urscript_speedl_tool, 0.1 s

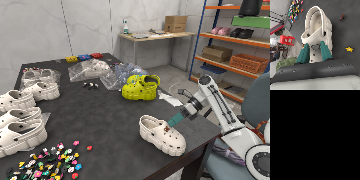R 173 471 517, -76 61 -22, 22 56 80, 35. Camera 579, 0 49 87, 100 0 0

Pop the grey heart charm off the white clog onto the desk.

speedl(in_tool([-0.010, 0.001, 0.007, 0.00, 0.00, 0.00]), a=5)
rq_move(160)
